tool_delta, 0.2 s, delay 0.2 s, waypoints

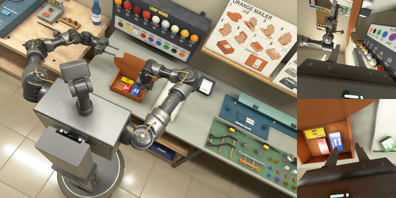R 197 1257 731, 5 99 16, 95 0 -30, 52. L -8 1118 907, 93 0 -36, 36 -1 93, 40. Base. Camera 1369, 16 88 46, 98 -18 0

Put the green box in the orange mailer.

R484608497502496485500 L500500499500500500500 B500500500
